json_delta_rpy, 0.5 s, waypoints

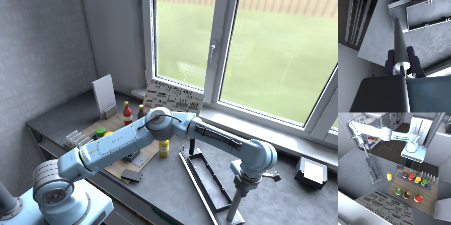R 405 -546 250, 0 0 -100, 65 76 0, 25. Base. Camera -80 -539 886, 69 43 -58, 54 -84 1

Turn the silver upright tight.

{"arm": {"position": {"x": -7.4, "y": 10.7, "z": 2.9}, "rotation": {"roll": 0.0, "pitch": 0.0, "yaw": -66.2}, "grip": 0.00}}
